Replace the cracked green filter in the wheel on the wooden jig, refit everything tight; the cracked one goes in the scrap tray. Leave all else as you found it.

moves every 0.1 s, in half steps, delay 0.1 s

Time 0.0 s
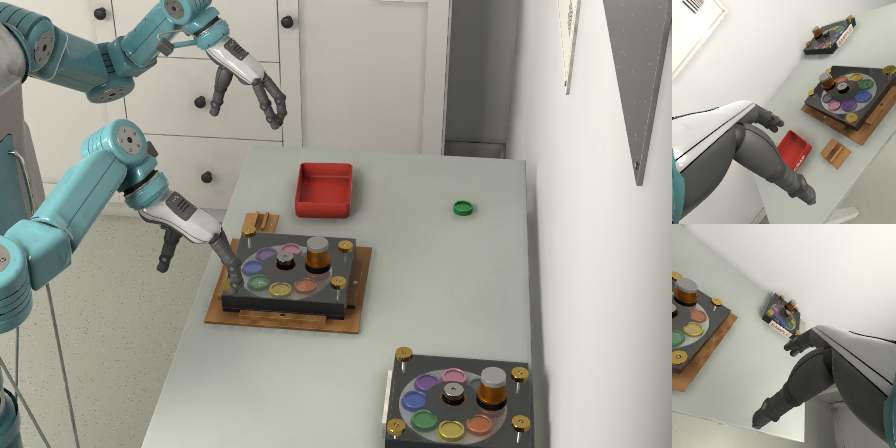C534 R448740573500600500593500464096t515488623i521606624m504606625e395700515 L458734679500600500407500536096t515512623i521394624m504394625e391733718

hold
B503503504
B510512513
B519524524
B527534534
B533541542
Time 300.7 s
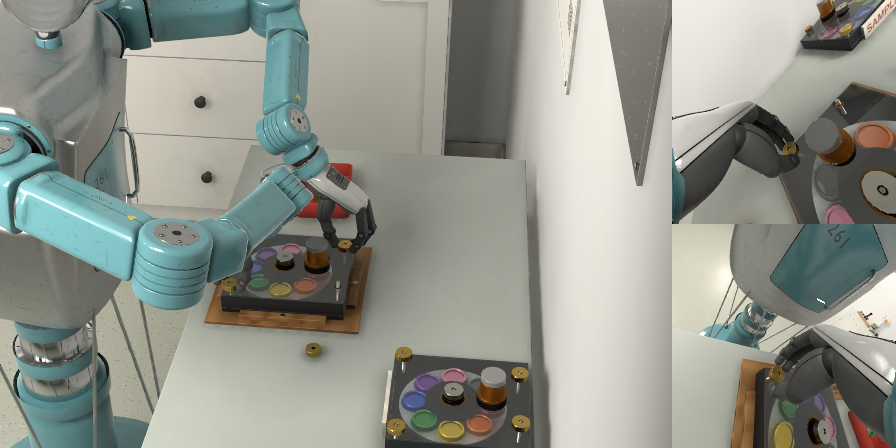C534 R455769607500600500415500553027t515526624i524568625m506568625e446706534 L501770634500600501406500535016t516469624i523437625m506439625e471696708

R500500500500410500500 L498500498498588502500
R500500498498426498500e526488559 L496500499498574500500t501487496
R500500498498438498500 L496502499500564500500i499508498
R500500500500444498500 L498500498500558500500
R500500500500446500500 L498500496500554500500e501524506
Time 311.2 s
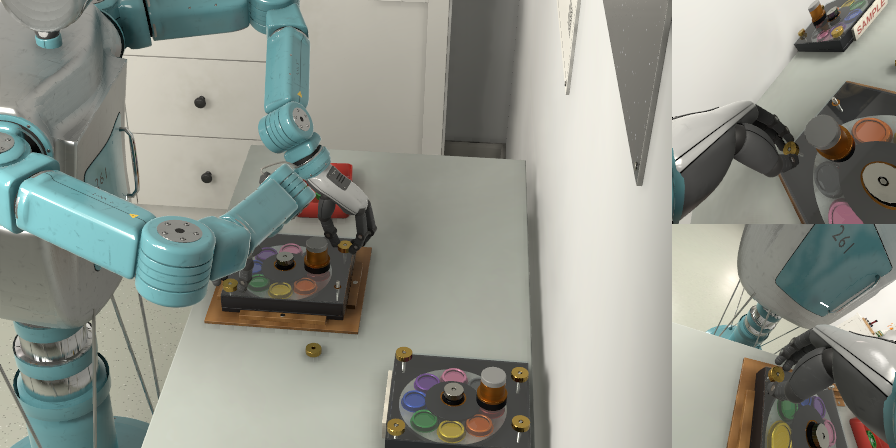C534 R455769607500600501412499548028t515525625i524568626m506569625e447706535 L501770634500600501408499540015t515468624i524437625m506439624e471694709

R500500498498416498500e531494567 L498500498498584502500e491472523
R500502498500432498500 L498500498498570502500
R500502498500442498500 L496500499500560500500i499508498m500506498
R498500500498446500500 L498500498500554500500
R500500500498448500500e513490537 L498500496500552500500e501534510
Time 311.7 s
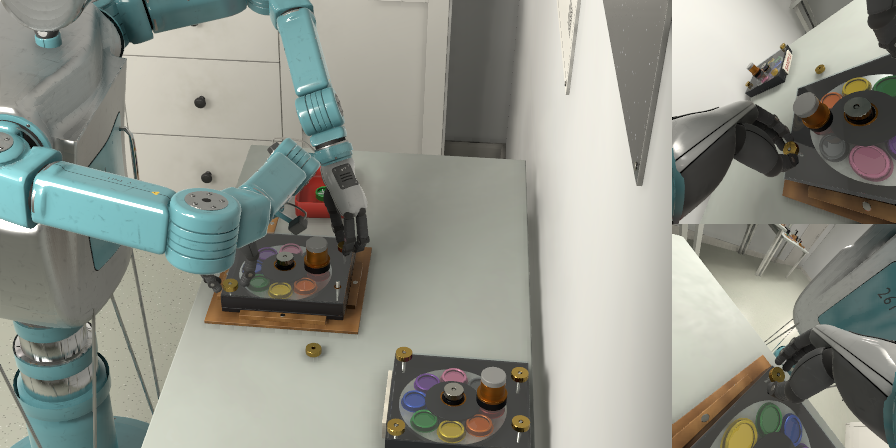C534 R455769607500600500402500482028t515525625i524568626m506569625e454706551 L501770634500600501453499588015t515468624i524436625m506438625e468687715

R500500500500450500500t501502500i500499500 L498500496500552500500e501572520
R500500500500442500500t501503499 L496500499500560502500t502487496m500505498e500594514
R500502500500428498500t501507498i500497499m500498499 L496502499500574502500t502488497i499507498m500504498
R498504500500434500500t500505500i500495500m500496500 L494500499498568502500t502489497i499506498
R498500500500466500500t500500501 L494500499498540500500
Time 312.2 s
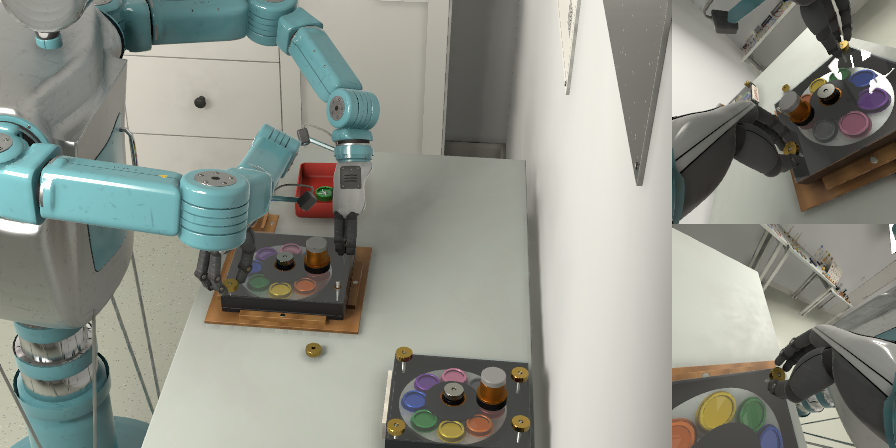C534 R455770607500600500426500433023t516529624i524566625m506568625e457704561 L501770633500600500506500600016t515469624i524437625m506439624e469703716

R498500500t499497501i500496501m500497501 Lt502489497
Rt500501499i500499499m500501500
Rt500508498i500497499m500498499
R500500500t500510498i499497499
Rt500506498
Rt501507499i499496499 L500500500500500500500
Rm500498499
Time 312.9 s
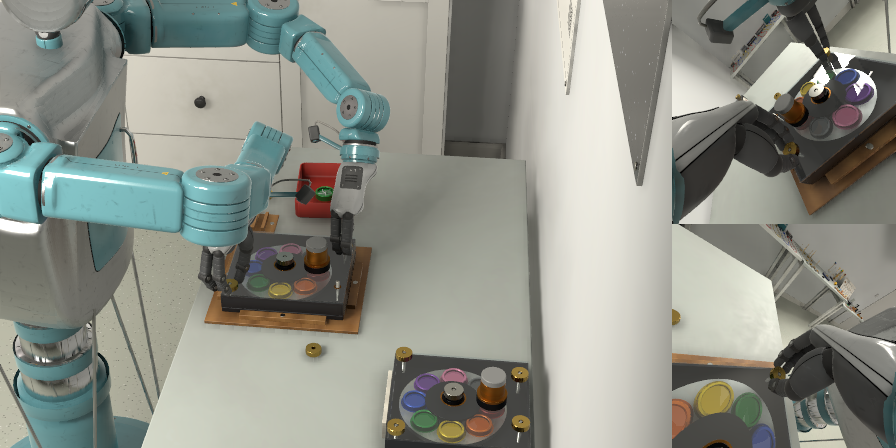C534 R455770607500600500432500427018t515530624i524563626m506564625e457704563 L501770633501600499516501599016t515469624i523437625m506439624e469706714

hold
Ri500496499
Rt500508498 Lt502490497
Rt501513496i499493498m500496499 L496500501t501495499i500502499m500502499
R498500500500504500500t502518494i498491497m500494498 L494500499502498502500t500501500i500499500m500499500
R498500500500522500500t502519493i498490496m500493497 L494500499502480502500t500501500i500499500
R498500498500546500500t502521492i498489496m500492497 L496500499502454502500t500502500i500498500m500498500
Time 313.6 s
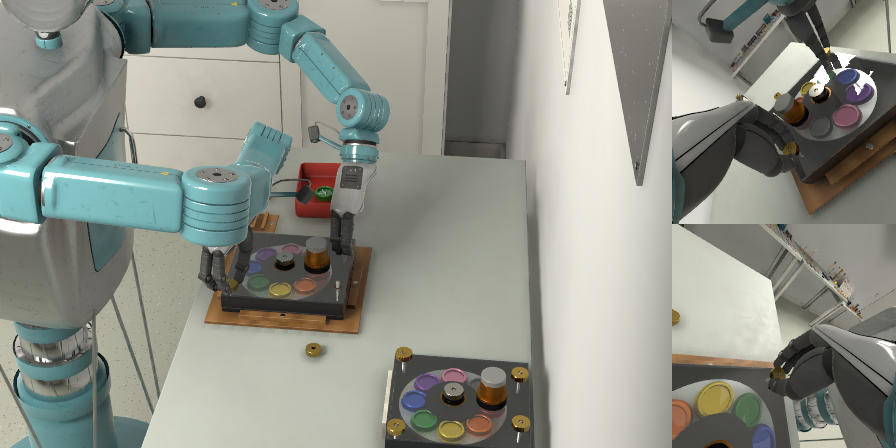C534 R455770607500600500431500428017t515531624i524562625m506563624e457704562 L501770633501600499516501599017t515470624i524436625m507438624e469706714

R498500498500562500500t503524491i498488496m499491496 L498502502502438500500t501501500i500497500m500498500e495454525
R498498500500568500500 L498500502500434500500t501502500i500496500m500497500
R498498500500568500500m499490496e489504461 L498500500500434500500t501502500i500499500m500497500
R498498502500566500500 L498498498500436500500e499480504
R498500502502564500500 L498498498498438500500
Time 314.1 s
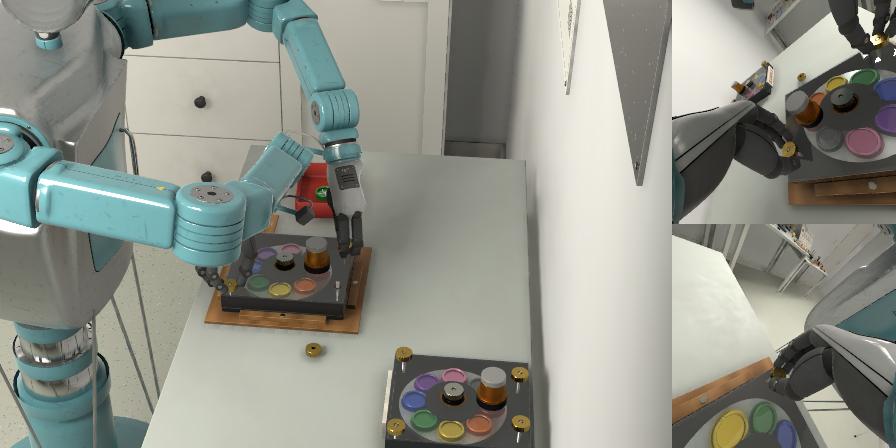C534 R455770607500600499404500471015t515532624i523561625m506563624e455706554 L501770634500600501466499594025t515473624i524433625m507434624e468695718

R498500502502566500500 L500502502498434500500t500501500i500499500
R498498502502568500500e480500450 L502498500500432498500m500499500
R500498502500568500500 L502498498500432498500
R500498502500568500500 L502498500498434498500m500499501
R501498504502568500500 L500500500498434500500
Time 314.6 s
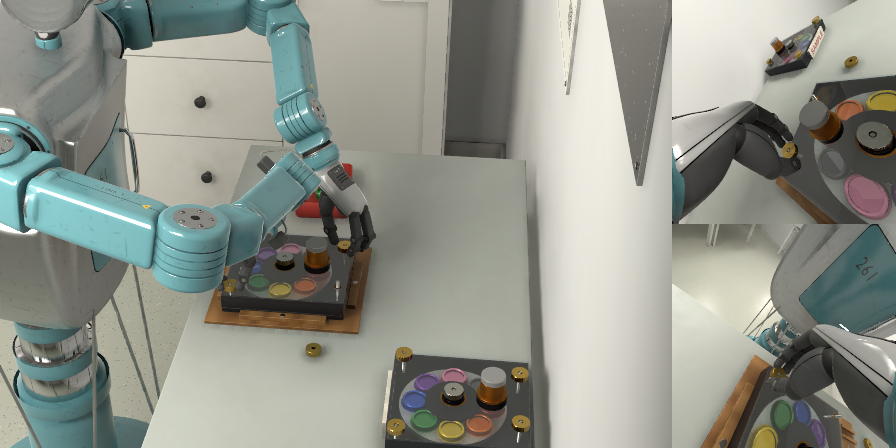C534 R455770607500600499405500530015t516532624i523561625m506563624e450707542 L501770633500600501420500560027t515474624i524432625m507433624e469699717

R501498504502568500500e469496447 L500500500500432500500e510512454
R502498502502568500500 L500500500500432500500
R502498502500568500500 L500500500500434500500
R502500502500568500500 L500500500500434500500e509510440
R502498502502568500500t501522491m500491496e466484458 L500500500502434500500
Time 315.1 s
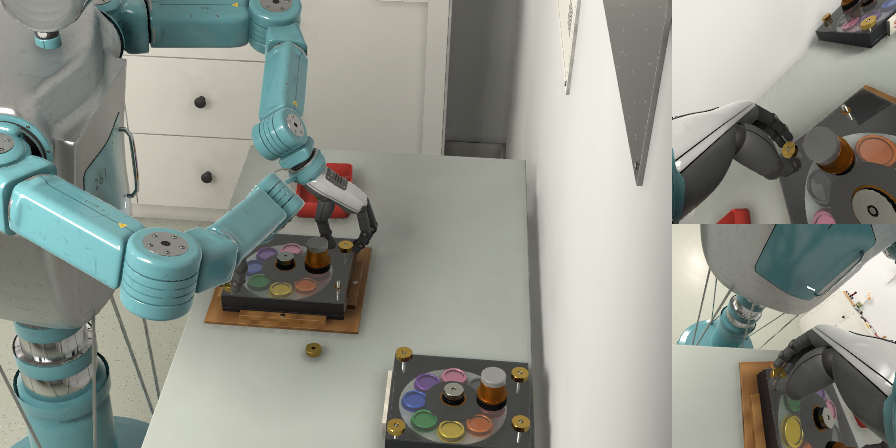C534 R455770607500600499439500579015t516532624i523561625m506563624e442707528 L501770633500600500400500504027t515474624i524432625m507432625e471704706

R502498502502568500500 L500500502502434500500e504502439
R502498500500568498500 L500500502500434500500
R502500500500568498500 L502500500500434500500
R502500500500568500500 L500502500500434500500e495516444
R502498500500568500500t504523492m500489496 L500502500500434500500
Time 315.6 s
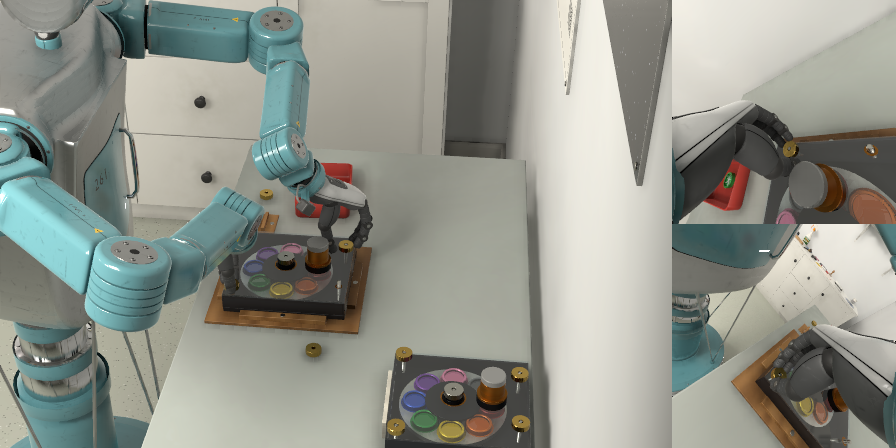C534 R455770607500600500496500600015t513532623i523560625m506564624e434703519 L501770633500600500415500447027t515474624i524432625m507432625e472706691

R502498500500568500500 L500500500500434500500e495496442
R504500499500568498500t507522492m499488495 L500500500500434500500e493488444
R504500499500568498500 L502498500502434500500
R506500499500570500500t508520493i499492497 L502500500500434500500
R506500497500556500500 L500502500500448500500
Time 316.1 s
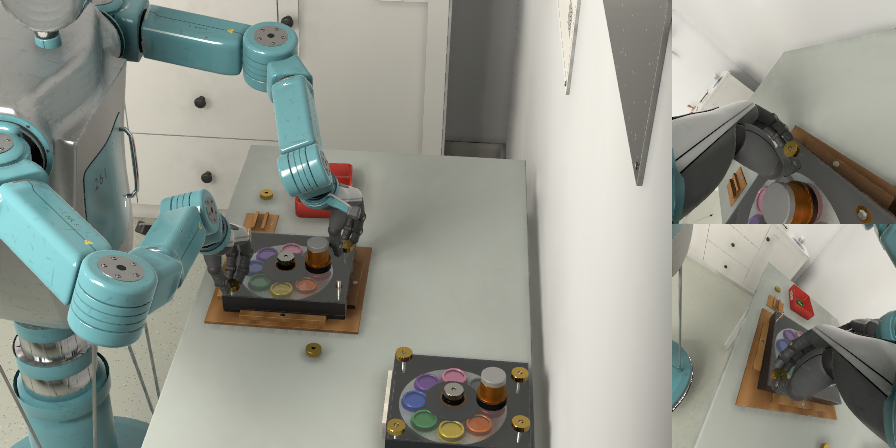C534 R454770607500600500553500585014t511533623i523559625m507565625e430707516 L501769633500600500461500408027t515474624i524432625m507432625e470707677

R506498497500530498500t508520493i499494498 L500502500
R500500500500494500500 L502500500500506500500
hold
Rt510520493
L500500500
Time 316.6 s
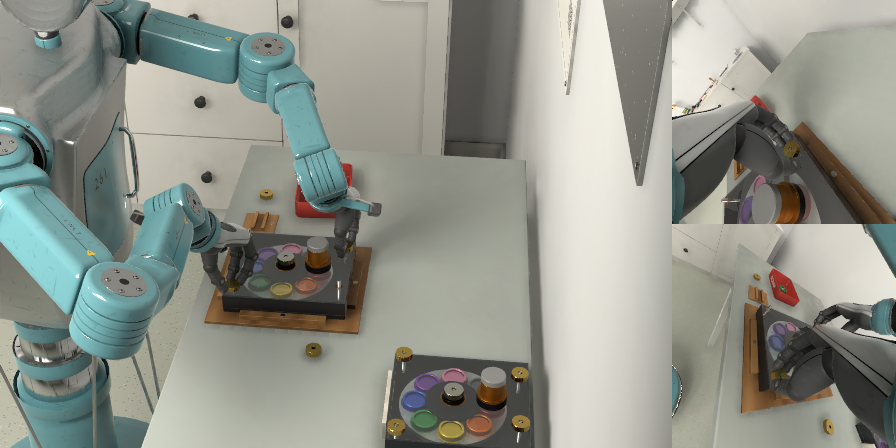C534 R454770608500600501567499574014t512533623i524559624m506565625e430711517 L501770633499600500479500402027t515474624i524432625m507432625e469709674

hold
Rt507515495i499496498m499490496 Lt500497500i500501501m500503500
R500500500500500500500t502505499i500498500m500497499 L500500500500502500500t500495500i500503501m500505500
Rt499500500i500501500m500501500 Lt500495500i500504500m500505500
Rt499499500i500501500m500501500 Lt500499500i500502500m500501500
Rt500499500i500502500m500502500 Lt501493499i500505499m500503499
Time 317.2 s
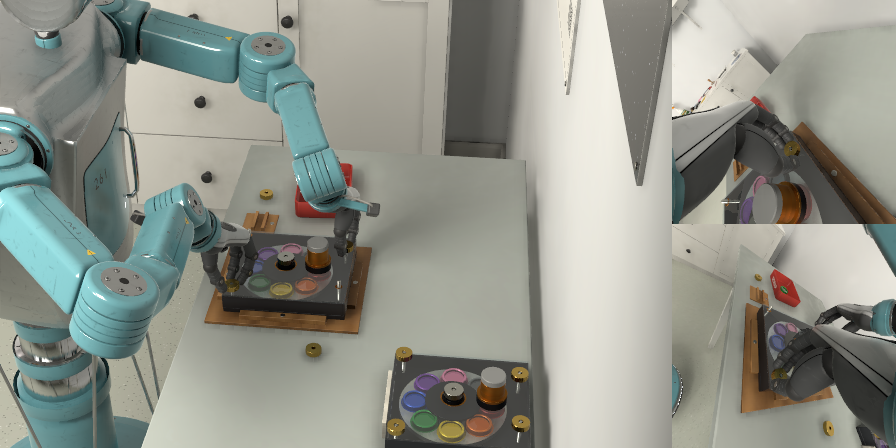C534 R454770608500600501567499574016t512531624i524559625m506566625e430711517 L501770633499600500478500403020t515470624i524434626m507436625e469709674

R502496500t501498500i500503500m500502500 Lt501486496i499508498m499506497
R500492500t501494500i500508500m500505500 Lt502480493i498511496m499509496
R500484500t502492500i500509500m500505500 Lt502484494i498509497m500506497
R502480498t502494500m500503500 Lt502485495i499510497m500506498
R514476486498492500500m500501500 Lt501491497i499507498m500503499
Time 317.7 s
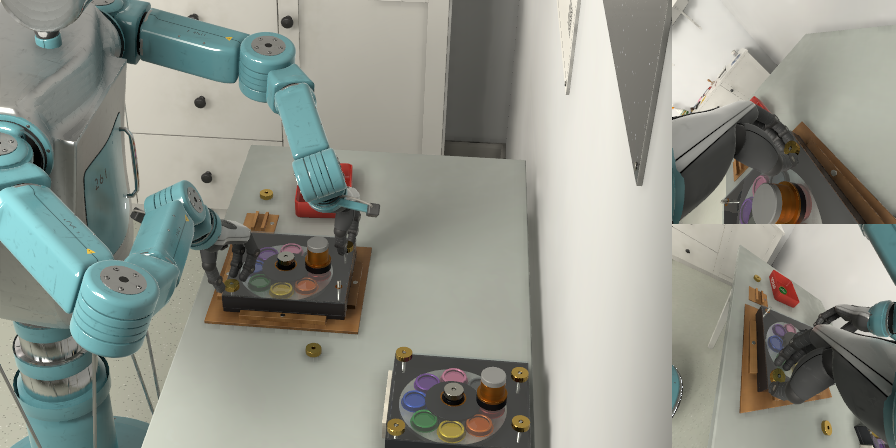C534 R454768608500600501567499574029t513525624i524567625m506571625e430710517 L501770633499600500477500403015t515467624i523436625m506439624e469709674

R533474472498482500500i500502500m500499500
R558480452498470500500
R577490436500462500500 Lm500503499
R589502426500460500500
R591512426500460500500
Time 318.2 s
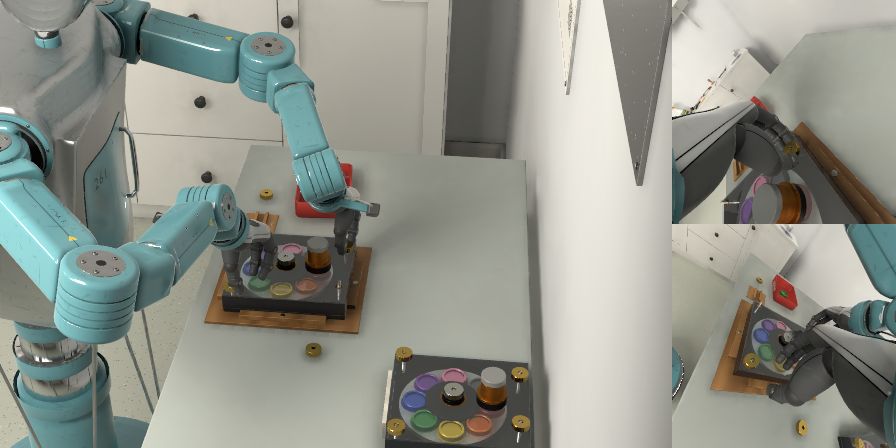C534 R463763600499600500555501584034t514523624i524571625m506571625e426701512 L501770633499600500478500403015t515468624i523436625m506439624e469709674

R586528429500458500500
R577542436500458498500
R558548452500464498500
R538544469500474498500
R518526486500486498500
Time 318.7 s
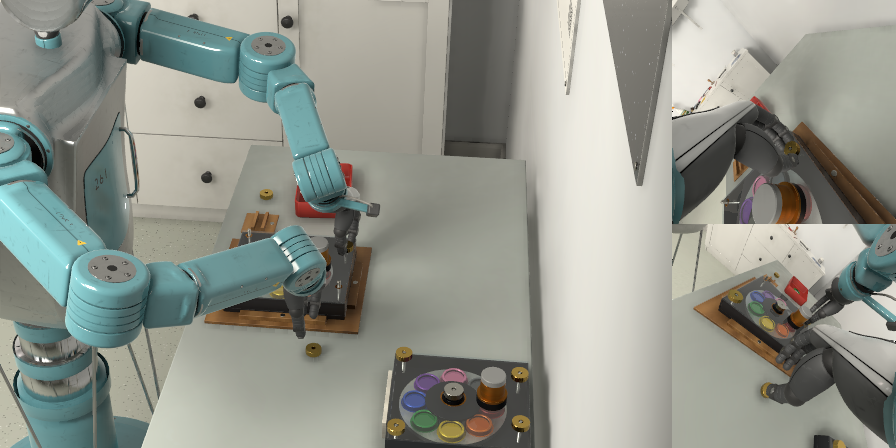C534 R486771581499600500519500598034t514522624i524571625m506571625e430706515 L501770633499600500478500403015t515468624i523436625m506439624e469709674

R505510495
hold
R500500500498500500500
R500500500
hold
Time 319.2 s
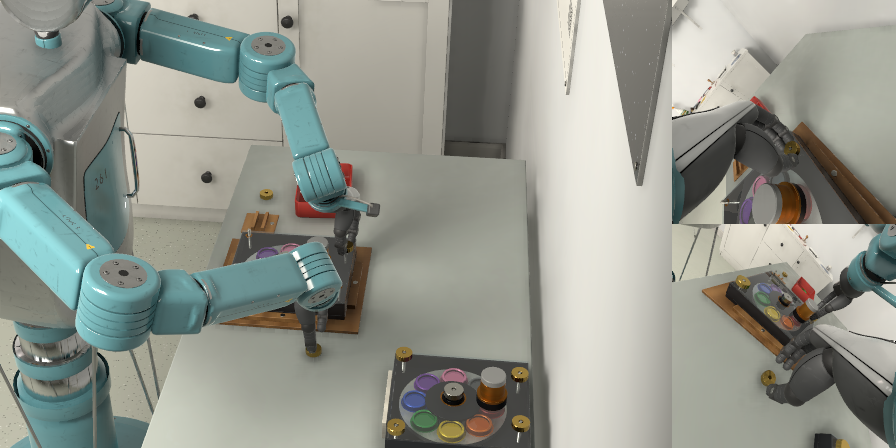C534 R488774580500600500513500599034t514522624i524571625m506571625e432708517 L501770633499600500478500403016t515468624i523436625m506439624e469709674

L500500500500502500500t501485495i499510497m500505498
Lt501483495m500506498
L500498500500518500500
L502498500500544500500e509470527
L502500500498564500500t502484495
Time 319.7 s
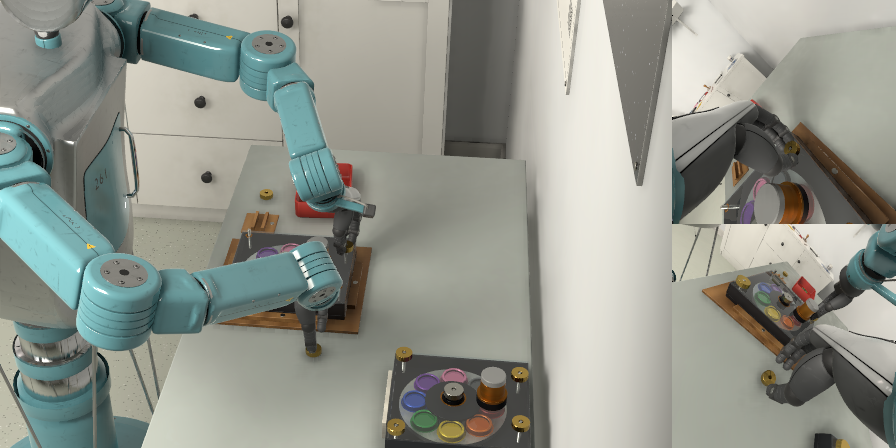C534 R489774580500600499513501599034t514522624i524571625m506571625e432708517 L501770633499600500468500405015t514467624i524436625m507439625e469708675

L500500500498570500500i498511497m499507497e512466545
L500500500500570500500t503482494m499508497
L500500498500570500500t503480493i498512496
L500500498500572500500t503482494i499511497m500507497
L502500498498572500500t503486496i499510497m500506498
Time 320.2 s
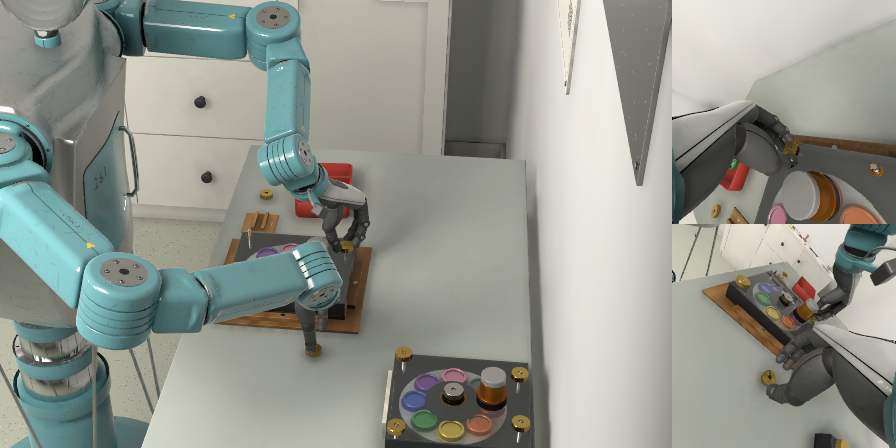C534 R489774580500600499513501599034t514522624i524571625m506571625e432708517 L501770634500600500419500441014t514467624i524436625m506439625e472701686

L502500498498570500500t503484495i499511497
L499500496498570500500t504482494m500507497
L499500496500570500500
L499500496500572500500t504483494
L499500496498572502500t503484495m500506498e493486553
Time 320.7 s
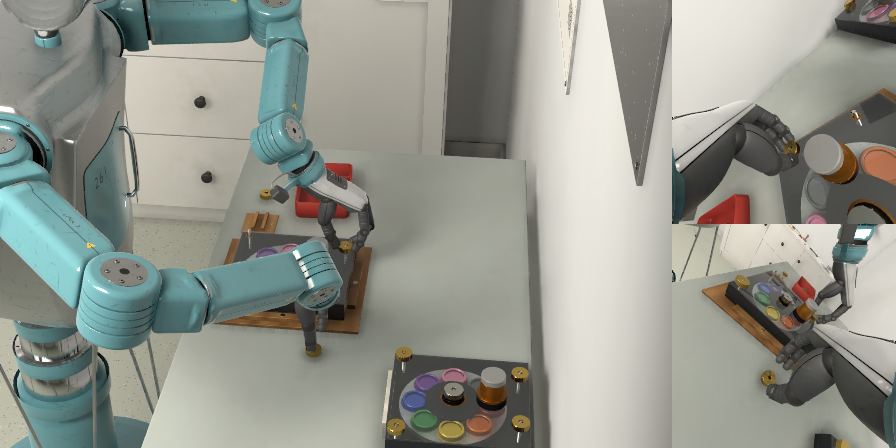C534 R489774580500600499513501599034t514522624i524571625m506571625e432708517 L501770634500600500400500501014t515467624i525436626m506440625e472697702

Re502494500 L499500496498570502500
L498500496498570502500t502485495m500505498
L498500496498572500500t501485495i498510497
L498500496498572500500m500504498
L495500495500572502500t499486495e495470509
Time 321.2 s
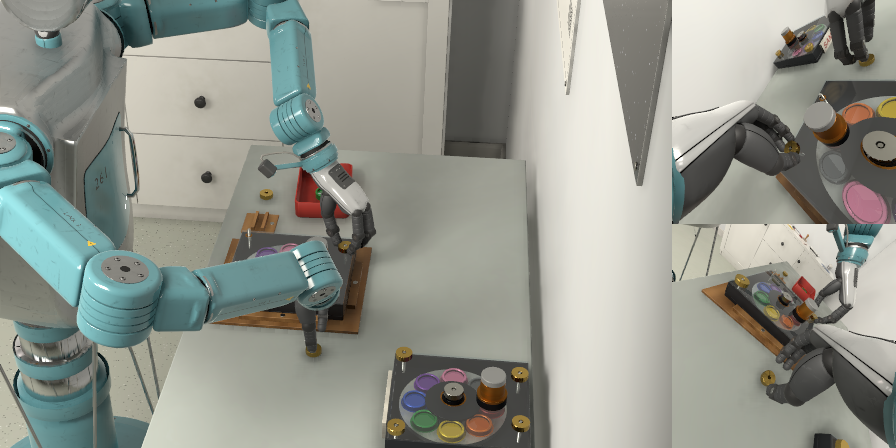C534 R489774580500600499513501599034t514522624i524571625m506571625e432707517 L501770634500600500420500561014t517467624i525436626m506440624e469694715

L495500495500568502500t498486495
L495500495498562502500t497485495i498512496m501504498
L495500495498554502500t497484494m501505498
L495500493498542500500t496483494i498513496e501532508
L498500500500486500500t495483494e500494498
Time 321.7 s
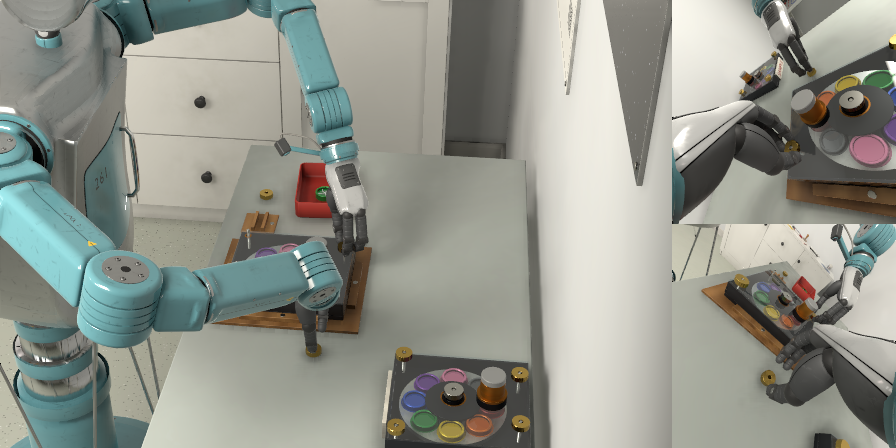C534 R489774580500600499513501599034t514522624i524571625m506571625e432707517 L502770634500600501463499593014t520467624i524436626m505442624e468689715

Lt493483494m501503499
Lt493483494
hold
hold
Lt496490497i498508498m500503499
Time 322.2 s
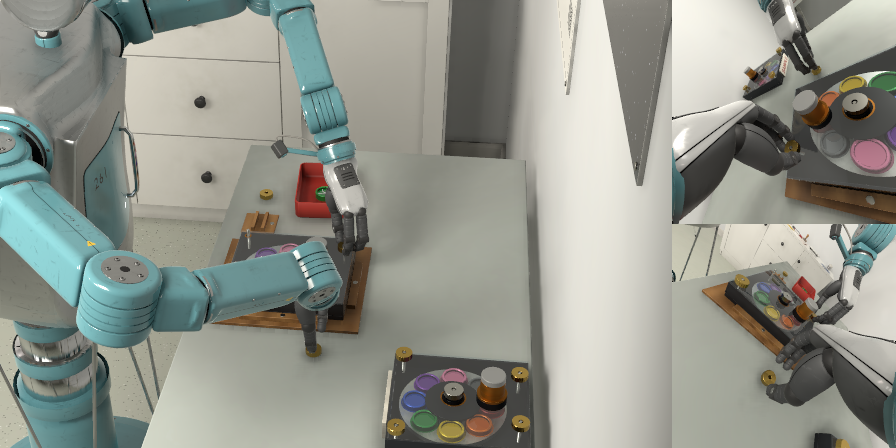C534 R489774580500600499513501599034t514522624i524571625m506571625e432707517 L502770634500600500454500589014t519467624i525436626m506441625e468688715

L498500498500498502500t499498500i500501500m500501500
Lt500501500i500499500m500499500
L498500500500502500500t500501500i500499500m500498500
L498496500t499502500i500498500m500497500
L498490500t499502500i500498500m500497500
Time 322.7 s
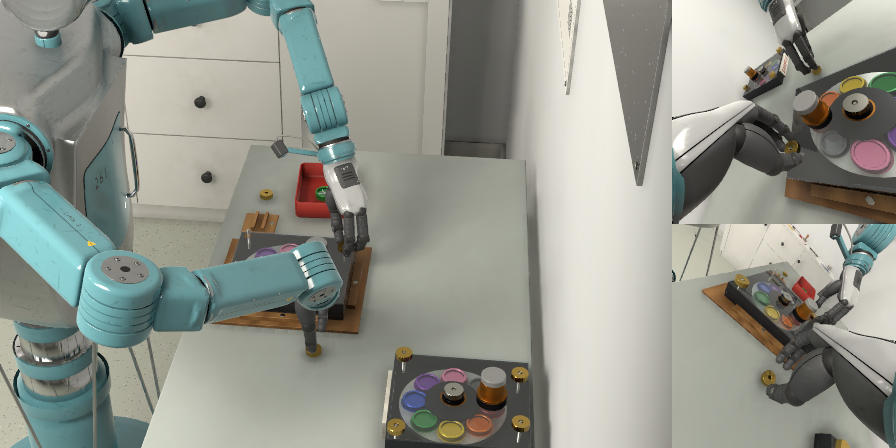C534 R489774580500600499513501599034t514522624i524571625m506571625e432707517 L501770634500600501454500589018t519469624i525433626m506440625e468688715

L500484498t499507500i500494499m500490500
L499480504500502500500t498507500i499496499m501489500
L487476524500510500500t497506500m501493501
L472474548500522500500
L452480579500536502500
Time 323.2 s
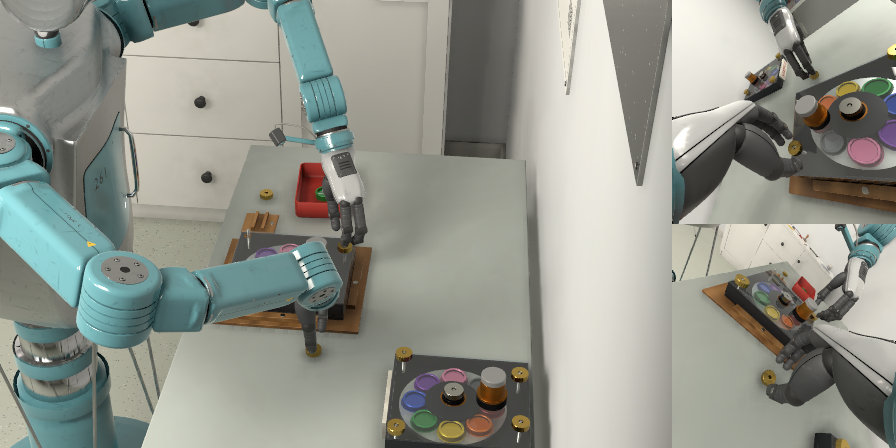C534 R489774580500600499513501599034t514522624i524571625m506571625e432707517 L499765637500600501459500591034t516477624i524429625m506428625e467686718

L436486601500546502500
L429496612500552502500
L428504614500554502500
L428514614500554502500
L428522614500552502500e428526572
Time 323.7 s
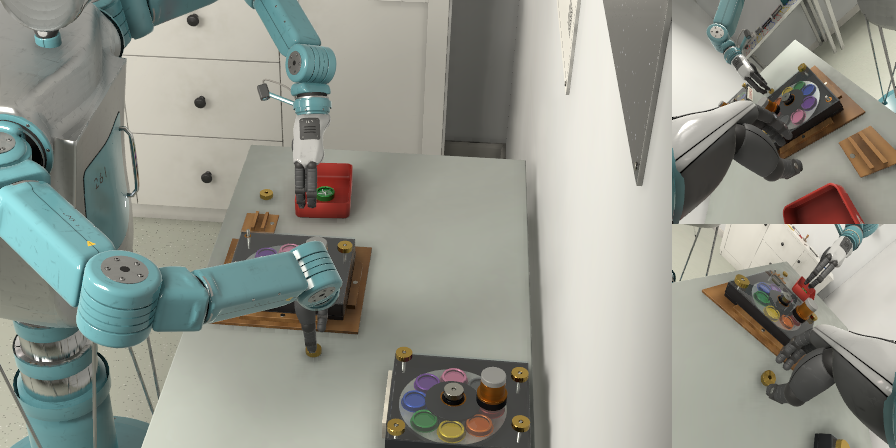C534 R489774580500600499513501599034t514522624i524571625m506571625e432707517 L483763663500600500500500600034t516478624i524428625m507428626e453692744

L429532612502552502500e431520559
L433538605502552502500e441520544
L446544585500544502500
L463546559501532504500
L482530531502518502500
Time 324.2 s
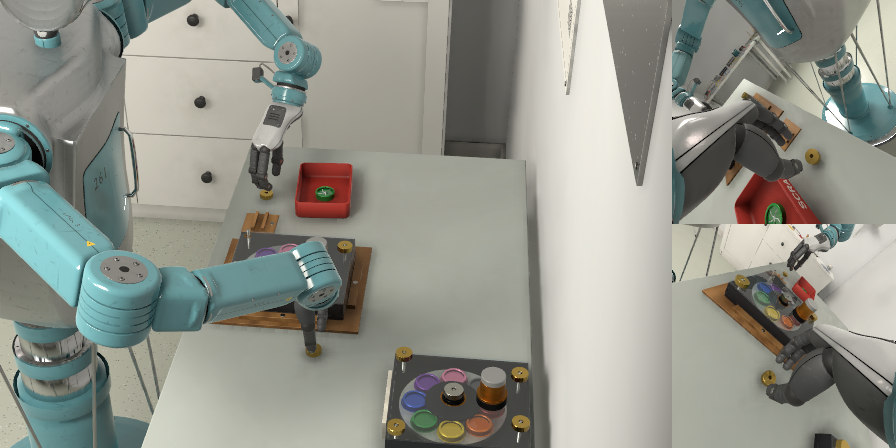C534 R488774580500600499513501599034t514522624i524571625m506571625e432708517 L466772689500600500541500591034t516478624i524428625m507428626e436698758

L493512511
hold
hold
hold
R498508502 L500508500
R499516504 L500516500
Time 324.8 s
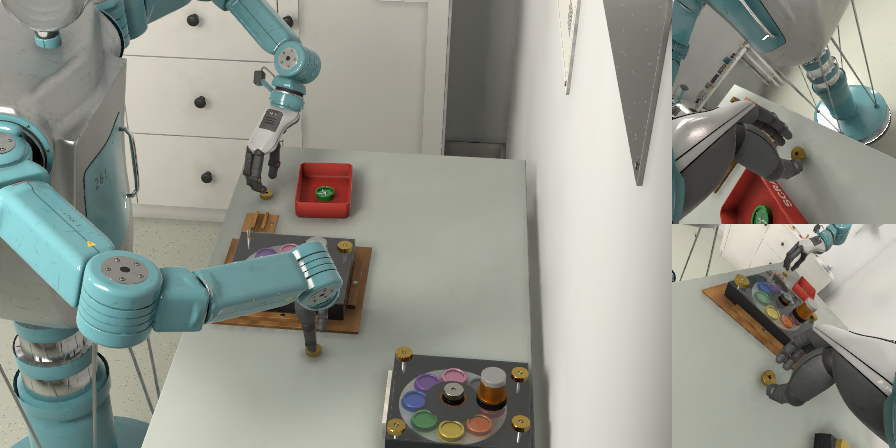C534 R489774580500600499513501599034t514522624i524571625m506571625e432707517 L465774691500600501546500589034t516478624i524428625m507428626e435700759

R498524502 L500526500
R500528500 L500528500
R500524500 L500522500
R500516500t501502500i500499500m500498500 L500516500t500497500i500502500m500504499
R500506500t501507500i500493500m500495500 L500508500500498500500t500494500i500508500m500506499
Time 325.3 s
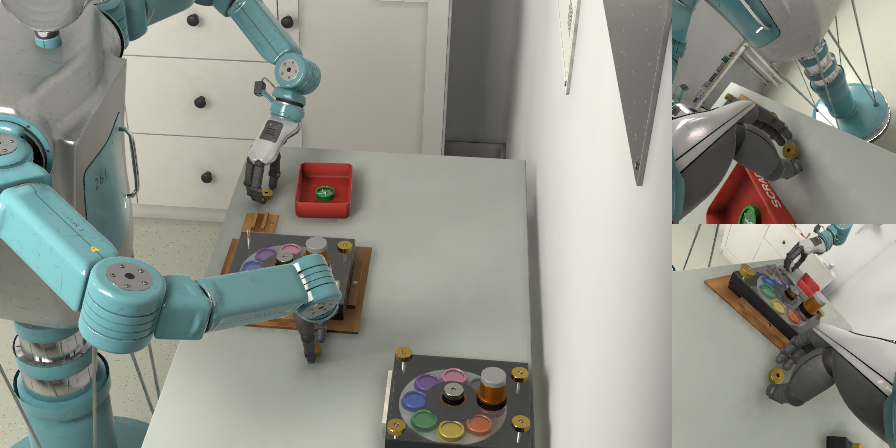C534 R488780580500600499513501599034t514523624i524571625m506571625e432710518 L465780691500600501546500589034t516478624i524429625m507429626e436701758

R500502500500498500500t501509500i500491500 Li500509500
Rt500503500i500496500m500495500 Lt499495500i500504500m500504500
R500500500500500500500t500503500i500496500m500495500 Lt500495500i500503500m500504501
Rt499500500i499500500m500499500 Lt500499499i500501500m500499500
Rt500505499i499498500m500499499 Lt500494498i499504499m500502499
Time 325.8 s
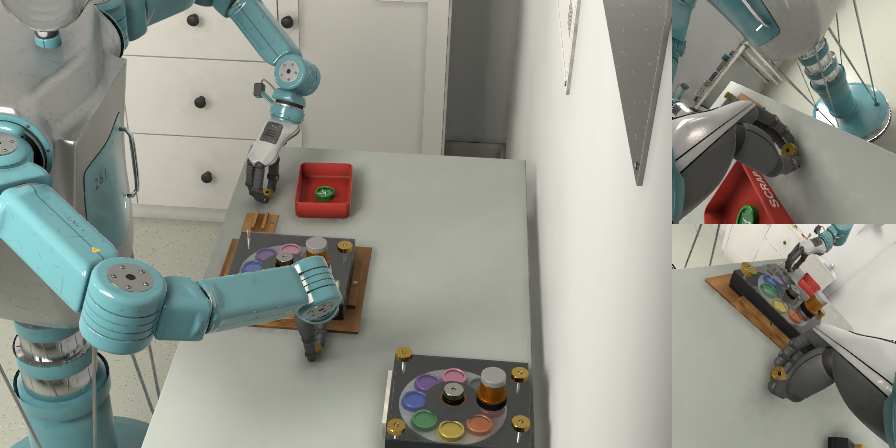C534 R488781580500600499512501599020t515529624i524564625m506564625e432711519 L465781691500600501545499589020t515471625i524437625m507436625e436702758

R500500500500498500500t501509498i499497499m500498498 L500502500500498500500t500491497i499505498m500504498
Ri500496499m500496499 Lt501489497i499506498m500505498
Rt501508498i500495499m500495499 L500500500t501494499i500503499m500503499
Rt501508498
Rt501509498i499495499m500495498
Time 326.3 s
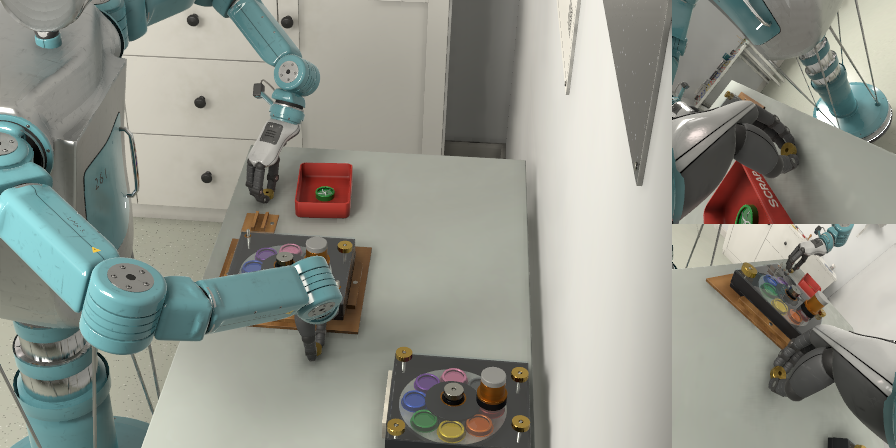C534 R488781580500600499512501599017t515531624i524563625m506564625e433711519 L465781691500600501544499590017t515469624i524439625m507436625e436702758

R500496500t501510498i499495499m500494498 L500496500i499503500
R500488500t501510497 L500488500
R502474504i499494498 L499478496500508500500
R506456513 L499470490500522500500
R512442535e518468512 L497460476500540500500
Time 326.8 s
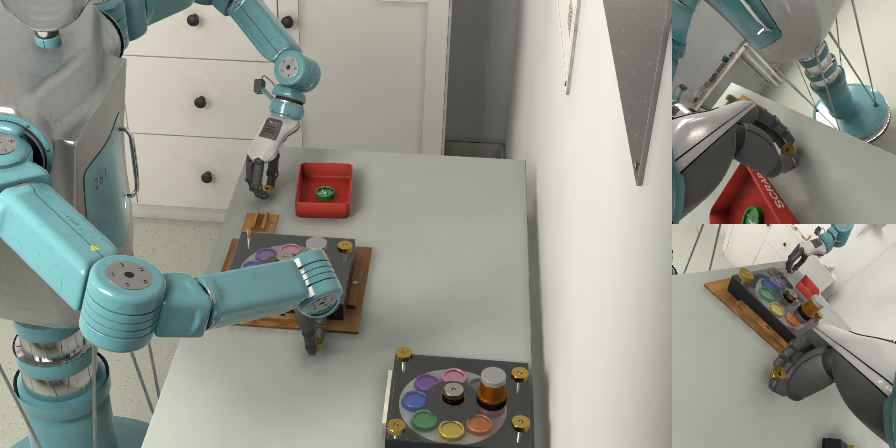C534 R488777581500600499512501599016t515531624i524562625m507563625e432710518 L464778691500600501548499588017t515469624i524438625m507436625e436701758

R522432562500502500500e536462528 L497452460500558500500
R531436585e548468546 L495448444500570500500e575476438
R537456600e556480563 L493452430500572502500e583474421
R534480594e553492568 L492460420500572502500t501493499i500504499m499504499e583478407
R526506575e540504557 L489470415500572500500t501492498i499505499m499505499e579486395
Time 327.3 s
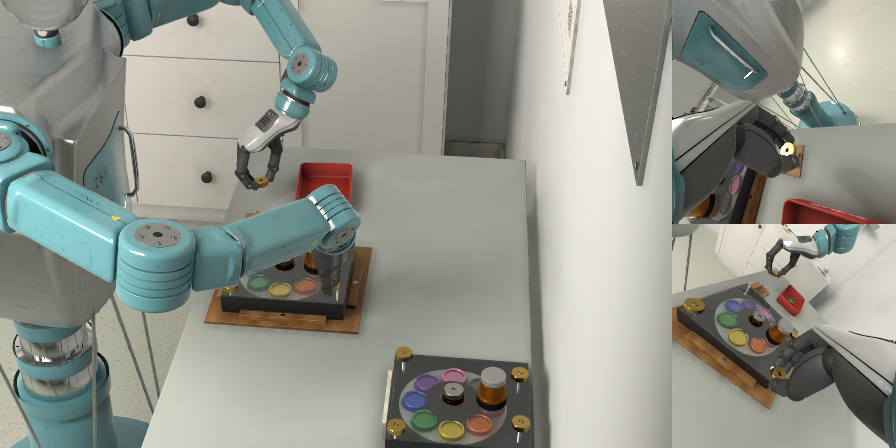C534 R495763600500600499512501599016t515531624i524562625m507563625e442702528 L463766677500600501587500549017t515469624i524438625m507436625e451696746

R516516546 L491478410500572500500t501490497i499505498e572490384
R506510519 L490484408500572500500i499505498m500505498e561494377
R502502504 L489494413500572500500t501489497i499506498m500506498e548500373
L489504417500572500500e535506375
L491512431500564500500e522510386
